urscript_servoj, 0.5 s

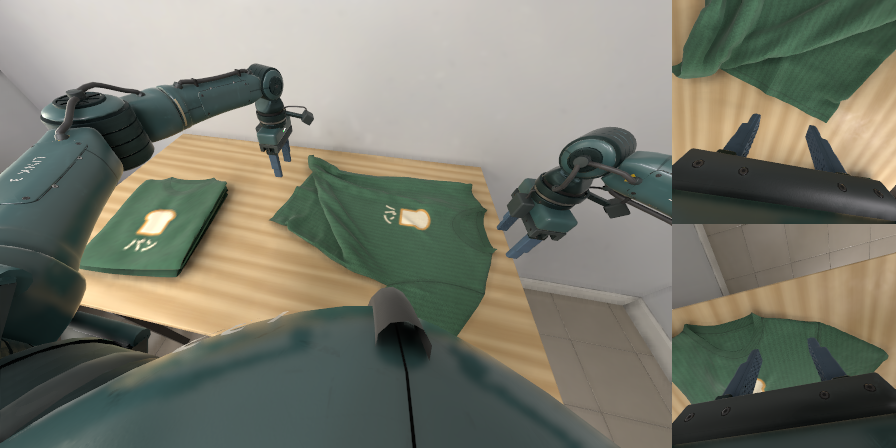R joints 77 58 -80 101 -96 91 -48, 463 -289 123, 0 1 -100, -100 -1 0, 64. L joints 89 33 -94 57 92 -86 -65, 602 277 132, 0 0 -100, -100 -2 0, 64. Torso joints 390. Base. Head 12 50. Camera 105 16 513, 63 13 -77, 21 -98 0
servoj([1.3489, 1.0051, -1.3889, 1.7639, -1.6826, 1.5838, -0.8343]) # right
rq_move(106) # right
servoj([1.5565, 0.5760, -1.6361, 0.9942, 1.6051, -1.5027, -1.1323]) # left
rq_move(107) # left
set_torso([0.390])
set_base([0.000, 0.000, 0.0000])
set_head([0.2099, 0.8722])

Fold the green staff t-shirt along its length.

servoj([1.3293, 0.9992, -1.3974, 1.7602, -1.6987, 1.5612, -0.8319]) # right
servoj([1.5323, 0.5654, -1.6358, 0.9913, 1.5954, -1.4807, -1.1563]) # left
set_head([0.2077, 0.8693])
